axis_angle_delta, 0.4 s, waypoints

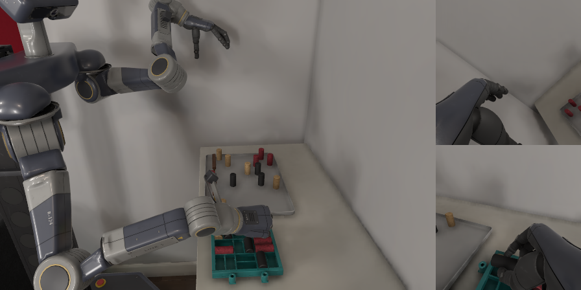R 584 -202 917, 15 57 -81, 98 0 18, 8, tips 15 30 124, 16 63 125, 7 45 65, -10 41 58, -22 41 52. L 490 303 1288, 31 8 -95, -95 12 -30, 96, tips 15 12 123, 21 -106 124, 4 -106 125, -13 -107 122, -28 -104 102. Base. Camera 464 -827 1471, 3 89 -45, 100 -5 -2

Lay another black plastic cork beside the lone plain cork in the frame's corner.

right position: 0.0 0.3 0.0; rotation: -0.95 0.03 0.32 0.2; gripper: 0.0; thumb: 0.0 0.5 -0.2; index: 0.1 -0.6 -0.1; middle: 0.0 0.0 0.0; ring: 0.0 0.0 0.0; little: 0.0 0.0 0.0
left position: 0.0 0.0 0.0
base: 0.0 0.0 0.0
